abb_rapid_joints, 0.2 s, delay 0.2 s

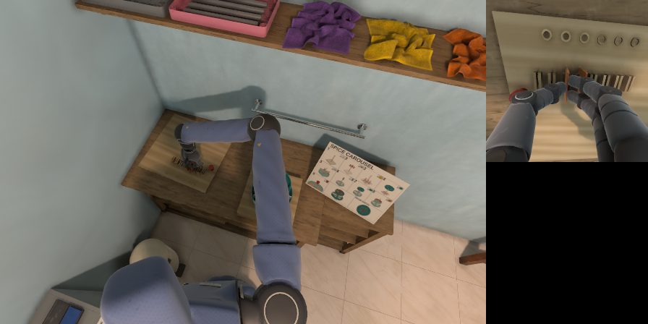R joints 95 8 -122 81 -56 8 104, 835 64 59, 4 6 -100, 49 87 7, 0, tips 0 -11 176, 15 10 178, -15 10 178. Torso joints 732. Base. Camera 108 -148 1371, 48 -5 -88, -11 -99 0
MoveAbsJ [94.8,8.4,-121.8,80.9,-55.9,7.6,104.0], vmax, fine, tool0;
g_MoveTo 0.0;
Set_thumb [0.0,-11.3,176.3];
Set_index [15.2,10.1,177.7];
Set_middle [-15.2,9.9,177.8];
Set_torso [732.1];
Set_base [0.0,0.0,0.0];

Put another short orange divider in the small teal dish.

MoveAbsJ [95.4,8.7,-121.4,81.5,-56.4,7.8,104.1], vmax, fine, tool0;
Set_thumb [0.0,-0.7,171.1];
Set_index [15.2,2.7,174.2];
Set_middle [-15.2,2.4,174.3];
